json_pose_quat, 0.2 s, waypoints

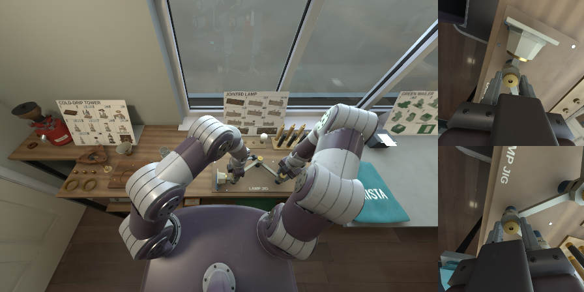R 340 -342 97, 0 0 -100, 88 47 0, 38. L 341 -86 99, 0 1 -100, 98 21 0, 38. Base. Head 0 54. Camera 15 -2 823, 58 0 -81, 0 -100 0
{"right": {"position": [0.340, -0.342, 0.097], "rotation": [0.002, -0.512, -0.859, -0.001], "gripper": 0.038}, "left": {"position": [0.341, -0.086, 0.099], "rotation": [0.005, -0.630, -0.777, -0.005], "gripper": 0.038}, "base": [0.000, 0.000, 0.000], "head": [-0.001, 0.948]}

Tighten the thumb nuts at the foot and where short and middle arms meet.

{"right": {"rotation": [0.003, -0.440, -0.898, -0.002], "gripper": 0.000}, "left": {"rotation": [0.006, -0.563, -0.826, -0.005], "gripper": 0.000}}
